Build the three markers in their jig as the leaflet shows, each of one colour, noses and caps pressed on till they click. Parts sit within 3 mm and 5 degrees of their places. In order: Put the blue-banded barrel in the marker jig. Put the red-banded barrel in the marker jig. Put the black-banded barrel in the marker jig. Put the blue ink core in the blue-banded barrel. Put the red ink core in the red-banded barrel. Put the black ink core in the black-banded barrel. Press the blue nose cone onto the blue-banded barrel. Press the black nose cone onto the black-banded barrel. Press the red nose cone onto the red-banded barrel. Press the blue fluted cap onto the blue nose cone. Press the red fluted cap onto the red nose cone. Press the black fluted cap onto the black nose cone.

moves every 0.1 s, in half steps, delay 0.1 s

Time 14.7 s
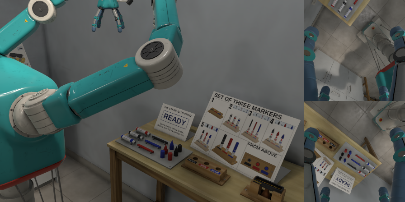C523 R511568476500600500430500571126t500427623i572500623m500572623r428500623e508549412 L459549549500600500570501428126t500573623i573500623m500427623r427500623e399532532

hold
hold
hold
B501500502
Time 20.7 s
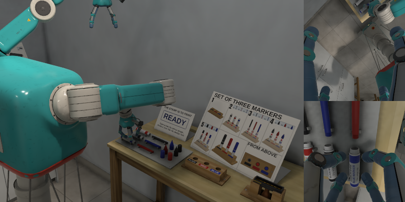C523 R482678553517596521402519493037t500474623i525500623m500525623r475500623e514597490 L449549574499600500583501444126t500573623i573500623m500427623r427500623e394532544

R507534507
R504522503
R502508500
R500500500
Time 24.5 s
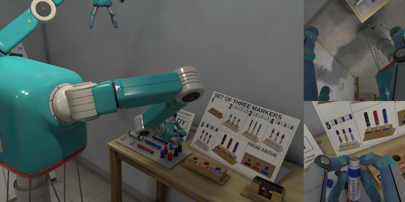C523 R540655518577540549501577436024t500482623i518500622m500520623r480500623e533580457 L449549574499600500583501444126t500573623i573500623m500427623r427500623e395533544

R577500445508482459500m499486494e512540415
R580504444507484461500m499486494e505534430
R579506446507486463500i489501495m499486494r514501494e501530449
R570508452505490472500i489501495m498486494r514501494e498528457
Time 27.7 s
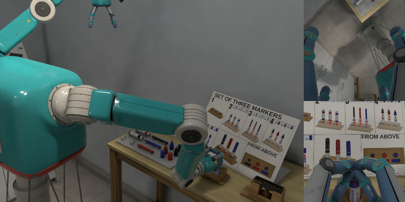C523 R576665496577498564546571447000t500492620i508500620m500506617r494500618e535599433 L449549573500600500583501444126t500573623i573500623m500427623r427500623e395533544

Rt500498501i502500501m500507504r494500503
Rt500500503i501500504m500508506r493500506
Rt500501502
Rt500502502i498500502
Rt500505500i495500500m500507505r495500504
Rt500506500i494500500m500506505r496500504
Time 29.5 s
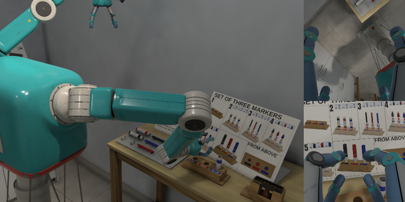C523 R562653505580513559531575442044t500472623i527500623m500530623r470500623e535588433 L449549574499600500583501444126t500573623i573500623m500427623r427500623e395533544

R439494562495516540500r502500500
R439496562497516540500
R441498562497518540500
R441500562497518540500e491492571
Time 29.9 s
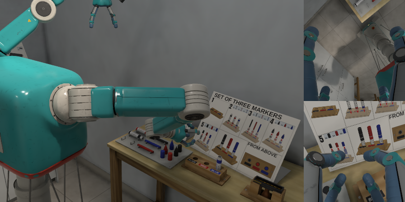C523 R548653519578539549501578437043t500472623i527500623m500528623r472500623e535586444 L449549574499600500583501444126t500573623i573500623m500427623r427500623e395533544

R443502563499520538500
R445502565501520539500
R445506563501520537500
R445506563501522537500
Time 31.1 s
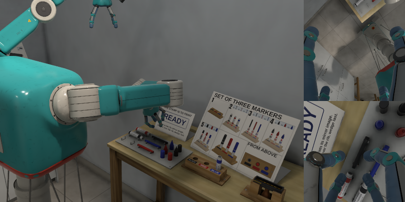C523 R512661560538590522417543464042t500472623i527500623m500528623r472500623e520595484 L449549574499600500583501444126t500573623i573500623m500427623r427500623e395533544

R458530551508532532500
R464534542509528526500
R472538531507522518500
R482536519504514511500
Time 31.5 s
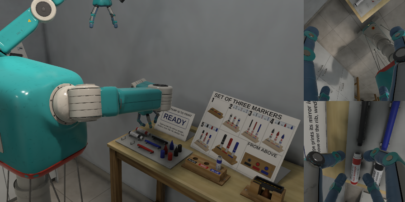C523 R502668571521596520404524487042t500472623i527500623m500528623r472500623e511603492 L449549574499600500583501444126t500573623i573500623m500427623r427500623e395533544

R490532508
R495520503
hold
hold
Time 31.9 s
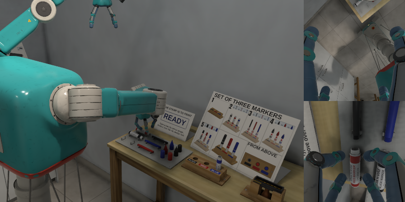C523 R500676574517596520402519493042t500472623i527500623m500528623r472500623e507608494 L449549574499600500583501444126t500573623i573500623m500427623r427500623e395533544

hold
R504512501t500502499i497500499m500496499r503500499
R505528505t500506498i492500498m500491497r508500498
R505538507t500502500i498500500m500497499r502500500
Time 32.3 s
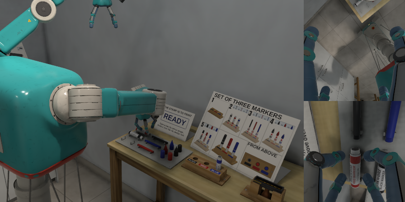C523 R500677575517596521402519493042t500473623i527500623m500528623r473500623e506608495 L449549574499600500583501444126t500573623i573500623m500427623r427500623e395533544

R504534509t500504499i495500498m500494498r505500498
R505528505t500498501i503500501m500503501r497500501
R504518503r498500501
R502508500t500498501m500504502
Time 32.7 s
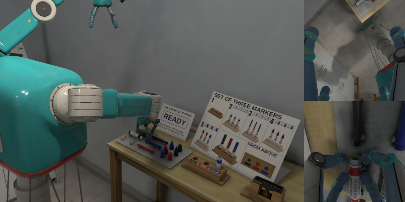C523 R501685576517596520402519493033t500476622i522500621m500523622r477500621e501613496 L449549574499600500583501444126t500573623i573500623m500427623r427500623e395533544

hold
Ri501500501
Rm500503502
Rt500504500i498500501m500503501r504500500
Rt500505500i496500501m500502501
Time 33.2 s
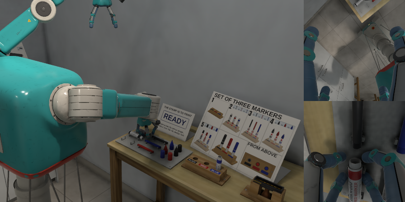C523 R502686577517596520402519493036t500474623i525500623m500524623r475500623e501613497 L449549573499600500583501444126t500573623i573500623m500427623r427500623e395533544

Rr505500500
Rt500505500i495500500r505500500
Rt500505500i495500500r505500500
Rt500505500i499500500r502500500
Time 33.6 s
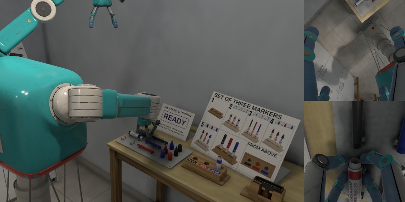C523 R502686577517596520402519493030t500480623i521500623m500524623r479500623e501613497 L449549573499600500583501444126t500573623i573500623m500427623r427500623e395533544

Rt500505500r499500500
Rt500502499i495500498m500497499r505500498
Rt500504497i490500495m500492497r511500495
Rt500507495i485500493m500487495r516500493
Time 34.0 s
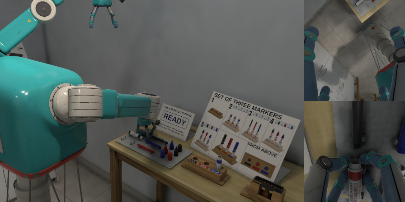C523 R502686577517596521402519493027t500483623i520500623m500524622r480500623e501613497 L449549574499600500583501444126t500573623i573500623m500427623r427500623e395533544

R500496498t500508496r514500494
R500478498i487500495e508484500
R503458496r512500495e519472497
R508436489i488500495
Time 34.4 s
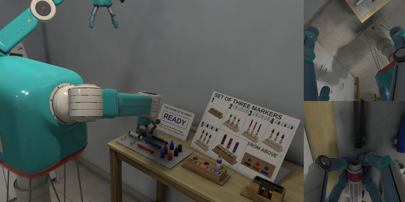C523 R502683577517596521402519493024t500485622i517500622m500522622r483500622e502612497 L449549574499600500583501444126t500573623i573500623m500427623r427500623e394532544

R518422481498498498500
R526422470496486487500
R529434463492472476500
R532448457492464468500
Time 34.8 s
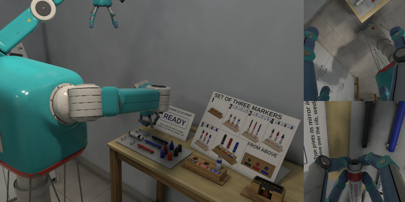C523 R506668572522595520404526486024t500484622i517500622m500522622r483500623e510603493 L449549574499600500583501444126t500573623i573500623m500427623r427500623e394532544

R537456456492462466500
R539464452491464464500
R540470451491466462500
R540474449493468460500
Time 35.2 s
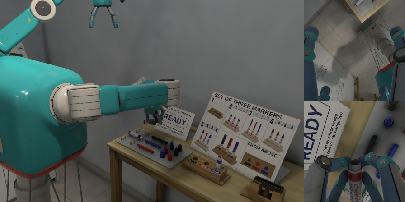C523 R515660562541588523422548459024t500485622i517500622m500522622r483500623e518595485 L449549574499600500583501444126t500573623i573500623m500427623r427500623e394532544

R542476449495470460500
R543480447496472458500
R545484443496472457500
R547486444498474457500e525478454
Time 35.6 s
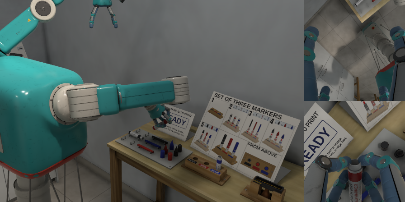C523 R525655551561573532452566442024t500485622i517500622m500522622r483500623e525589476 L449549574499600500583501444126t500573623i573500623m500427623r427500623e394532544

R548488442498476459500
R548490440500478457500
R550494438502478458500
R550498438502480458500
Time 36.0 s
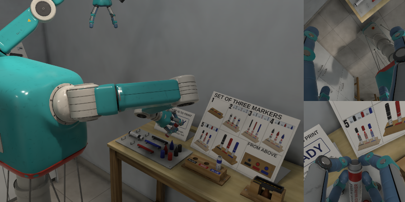C523 R537653538574551544486576436024t500485622i517500622m500522622r483500623e530586466 L449549574499600500583501444126t500573623i573500623m500427623r427500623e395532544

R550500438504480456500
R553502437504482456500
R555504435506482458500
R558510432508484459500e509520455
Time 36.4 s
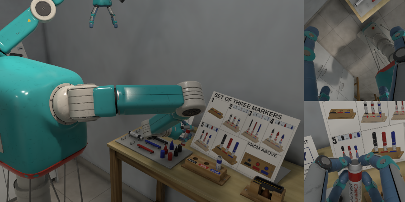C523 R549653525579524556520576438024t500485622i517500622m500522622r483500623e534588454 L449549574499600500583501444126t500573623i573500623m500427623r427500623e395532544

R558516432507486461500
R552518439505490472500
R542520449503494484500
R531518463e500522465
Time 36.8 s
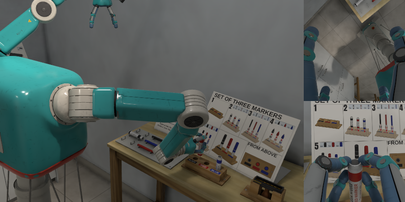C523 R561657512577503564543571444024t500485622i517500622m500522622r483500623e535592445 L449549574499600500583501444126t500573623i573500623m500427623r427500623e395533544

R519514475
R511506486
hold
hold
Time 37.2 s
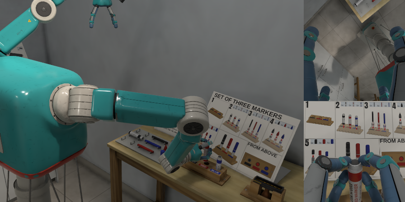C523 R565660507577501564545570445024t500485622i517500622m500522622r483500623e535595440 L449549573499600500583501444126t500573623i573500623m500427623r427500623e395533544

hold
R509506496502500502500
R515514495503500505500
R511516496
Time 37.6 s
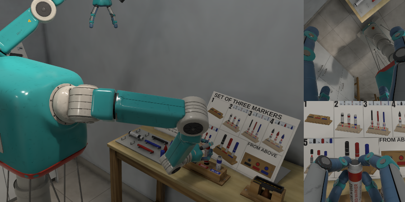C523 R566661507577502564544571445024t500485622i517500622m500522622r483500623e535596439 L449549574499600500583501444126t500573623i573500623m500427623r427500623e395533544

R503514496
R498514498
R498522498500500502500
R499536496m500491497
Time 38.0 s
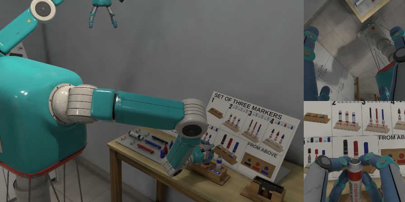C523 R567662507577500564544572447024t500484622i518500623m500521621r483500622e535598440 L449549573500600500583501444126t500573623i573500623m500427623r427500623e395533544

R497550495
R498540498t500506497i490500495m500493497r508500496
R498516500t500503499i495500498m500496499r504500498
R498504500t500496504i506500505m500505505r494500505
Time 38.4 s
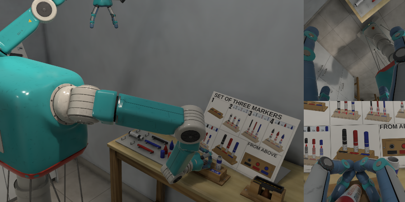C523 R567671507577502564543572446008t500491619i507500618m500512618r493500618e534604442 L450549574499600500583501444126t500573623i573500623m500427623r427500623e395533544

Rt500498504i505500506m500505505r495500505
R500498498t500499503i504500505m500503504r497500505
Rt500503501i499500502m500498501r501500502
Rt500505500i495500500m500496500r504500500
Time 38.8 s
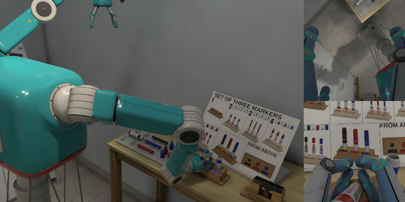C523 R567671506577502564543572446014t500489623i512500623m500516623r489500623e533605442 L449549574499600500583501444126t500573623i573500623m500427623r427500623e395533544

Rt500505500i494500500m500495500r506500500
Rt500505500i494500500m500495500r506500500
Rt500505499i494500499m500495500r506500499
Rt500505499i495500499m500495500r501500499
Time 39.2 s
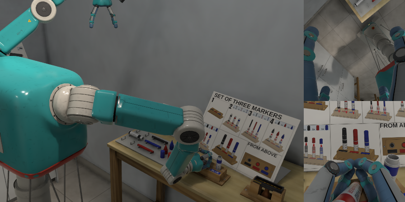C523 R567671506577502564543572446005t500493624i508500625m500511623r492500625e533605442 L449549574499600500583501444126t500573623i573500623m500427623r427500623e395533544

Rm500495500
Rm500494500
R500496500t500504498m500495499r503500499
R502492500500498500500t500507496i490500495m500493496r509500496
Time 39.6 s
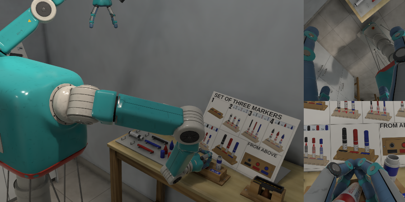C523 R567671506577502564543572446001t500493625i508500625m500508625r491500624e533605442 L449549574499600500583501444126t500573623i573500623m500427623r427500623e395533544

R504488503
R506486503500498500500
R505484505500496500500t500507497
R507484505500496500500t500506497i491500495
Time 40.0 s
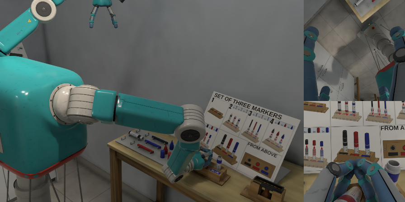C523 R568669507576502565544572447000t500494624i507500625m500507624r493500624e534603442 L449549574499600500583501444126t500573623i573500623m500427623r427500623e395533544

R507486505500496500500
R509486506500496500500
R509486508500496500500
R509486508500496500500i492500495
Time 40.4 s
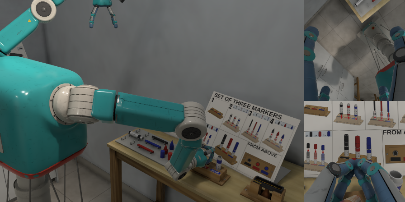C523 R570667509574502568546572448000t500494624i507500625m500507624r493500624e534601441 L449549574499600500583501444126t500573623i573500623m500427623r427500623e395533544

R509488508r507500496
R511488506500498500500t500505496
R511488506i492500496
R509490506
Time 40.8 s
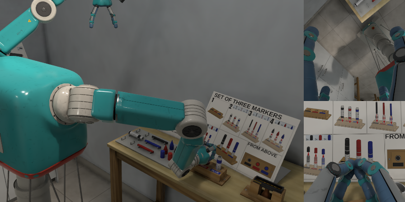C523 R572665511572502569547572449000t500494624i507500624m500507623r493500624e535599441 L449549574499600500583501444126t500573623i573500623m500427623r427500623e395533544

R505492505
R504494503i493500496
R502496502m500495497
R500498500r506500497
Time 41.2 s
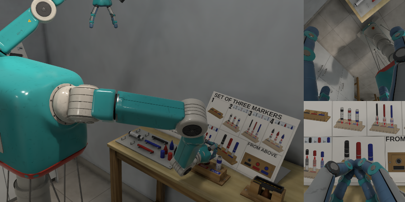C523 R574664512572502569547572449001t500493623i507500624m500507623r493500624e535598441 L449549574499600500583501444126t500573623i573500623m500427623r427500623e395533544

Rt500505497
hold
hold
R500496498500494500500
R500496498500488500500
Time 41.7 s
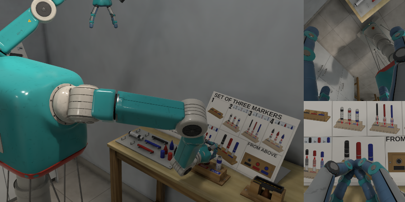C523 R574664512572502569547572449001t500493623i507500624m500507623r493500624e535598441 L449549574499600500583501444126t500573623i573500623m500427623r427500623e395533544

R500496498500488500500
R500498498500488500500t500504497i494500497
R500498498500494500500
R498498498500504500500
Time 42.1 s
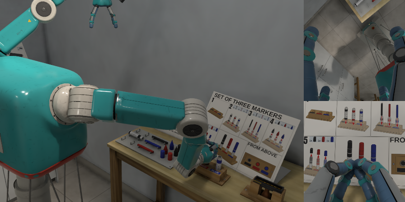C523 R574664512566502575551572453001t500493623i507500624m500507623r493500624e535597440 L449549574499600500583501444126t500573623i573500623m500427623r427500623e395533544

R496496499502512500500
R496496501500516500500
R495498503r505500497
R495496505500504498500
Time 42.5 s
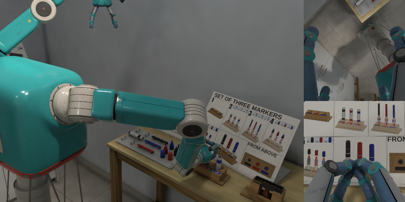C523 R574664512571502570547572450001t500493623i507500624m500507623r493500624e535598441 L449549574499600500583501444126t500573623i573500623m500427623r427500623e395533544

R498496502
R501498496502500500500
R503498494502494500500
R503496494500490500500
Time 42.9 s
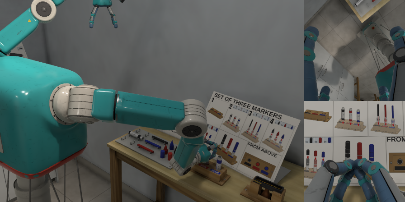C523 R573664512572502569547572449001t500493623i507500624m500507623r493500623e535599441 L449549574499600500583501444126t500573623i573500623m500427623r427500623e395533544

R503496496500490500500
R500496498500494500500
Ri495500497
Rt500504498
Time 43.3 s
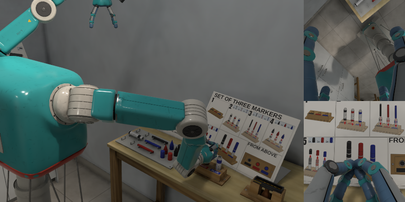C523 R574664512568502574550573453001t500493623i507500624m500507623r493500623e535598440 L449549574499600500583501444126t500573623i573500623m500427623r427500623e395533544

hold
hold
R502498502
R505498505500502500500
R507498505500504500500
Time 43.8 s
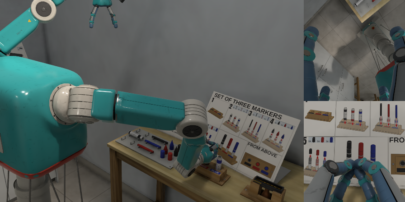C523 R574664512568502574550573452001t500493623i507500624m500507623r493500623e535598440 L449549574499600500583501444126t500573623i573500623m500427623r427500623e395533544

R507498507500504500500
R509500508500504500500e499502516
R509500506500504500500
R507500505500504500500m500496497
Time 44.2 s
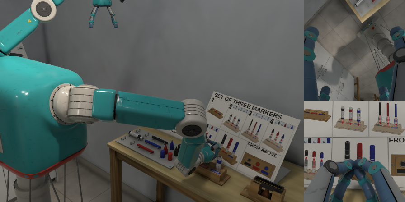C523 R576664514570502571548573451001t500493623i507500624m500507623r493500623e534599442 L449549574499600500583501444126t500573623i573500623m500427623r427500623e395533544

R505502505500504500500
R505502505
R506500503500502500500
Rt500503497
